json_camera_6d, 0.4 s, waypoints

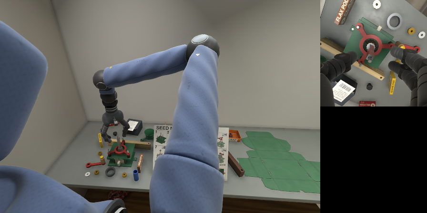R -252 172 869, 0 86 51, -92 20 -35, 61, tips 0 -43 177, 15 41 178, -15 41 178. Base. Camera 798, -1 -86 -51
{"arm": {"position": [-0.252, 0.172, 0.869], "rotation": [0.399, 0.470, -0.787, -0.917, 0.200, -0.345], "gripper": 0.061, "thumb": [0.000, -0.043, 0.177], "index": [0.015, 0.041, 0.178], "middle": [-0.015, 0.041, 0.178]}, "base": [0.000, 0.000, 0.000]}

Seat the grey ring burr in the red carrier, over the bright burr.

{"arm": {"position": [-0.267, 0.191, 0.841], "rotation": [0.352, 0.479, -0.804, -0.936, 0.179, -0.303], "gripper": 0.061, "thumb": [0.000, -0.043, 0.177], "index": [0.015, 0.042, 0.178], "middle": [-0.015, 0.042, 0.178]}, "base": [0.000, 0.000, 0.000]}
